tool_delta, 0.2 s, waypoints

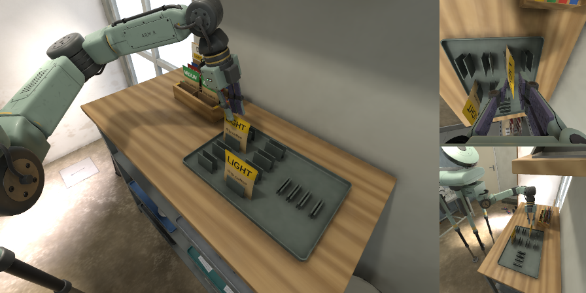R 46 357 499, 31 95 -6, 68 -17 71, 22. Base. Camera 502, 1 71 71, 100 -2 0

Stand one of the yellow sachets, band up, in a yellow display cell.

R500500517500500500500 B500500500
